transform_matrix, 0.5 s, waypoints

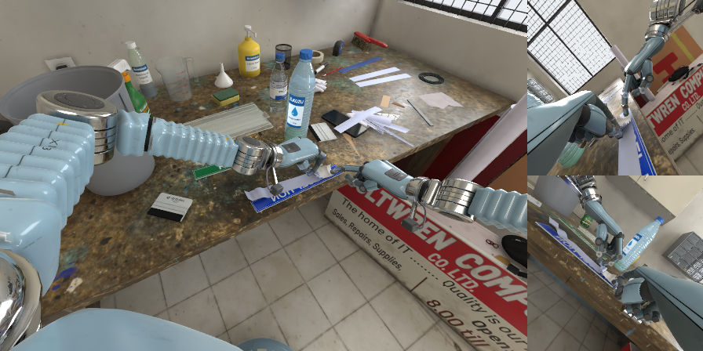R 572 -108 914, 11 13 -99, 64 75 17, 0, tips 35 119 86, 32 167 127, 6 62 69, -9 58 63, -21 58 57. L 577 25 941, 16 -15 -98, -73 65 -22, 0, tips 18 -83 125, 17 -98 127, 7 -73 70, -10 -65 58, -22 -62 51. Head 17 49. Camera 101 23 1435, 63 20 -75, 30 -96 0
right matrix: -0.762 0.638 0.114 0.572 0.648 0.751 0.127 -0.108 -0.005 0.171 -0.985 0.914; gripper: 0.000; thumb: 0.035 0.119 0.086; index: 0.032 0.167 0.127; middle: 0.006 0.062 0.069; ring: -0.009 0.058 0.063; little: -0.021 0.058 0.057
left matrix: -0.667 -0.727 0.162 0.577 -0.745 0.651 -0.147 0.025 0.001 -0.219 -0.976 0.941; gripper: 0.000; thumb: 0.018 -0.083 0.125; index: 0.017 -0.098 0.127; middle: 0.007 -0.073 0.070; ring: -0.010 -0.065 0.058; little: -0.022 -0.062 0.051
head: 0.301 0.849

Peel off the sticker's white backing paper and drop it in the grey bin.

right matrix: -0.761 0.639 0.110 0.573 0.649 0.752 0.120 -0.118 -0.006 0.163 -0.987 0.919; index: 0.032 0.165 0.128
left matrix: -0.667 -0.727 0.162 0.578 -0.745 0.651 -0.147 0.014 0.001 -0.219 -0.976 0.940; thumb: 0.017 -0.093 0.121; index: 0.019 -0.087 0.124; middle: 0.008 -0.072 0.069; little: -0.021 -0.062 0.052
